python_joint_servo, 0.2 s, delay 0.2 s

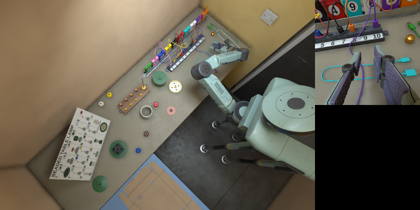R joints 9 111 99 123 -56 -96 71, 558 -430 94, 77 -20 -60, -35 -93 -13, 24. Torso joints 605. Base. Camera 563 445 1440, 10 -21 -97, -87 -49 1
arm.servo_j([0.162, 1.939, 1.728, 2.144, -0.978, -1.683, 1.233])
arm.gripper.move(0.024)
torso.move(0.605)
base.move(0.000, 0.000, 0.000)

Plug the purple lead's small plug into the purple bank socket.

arm.servo_j([0.040, 1.909, 1.558, 2.195, -1.272, -1.649, 1.405])
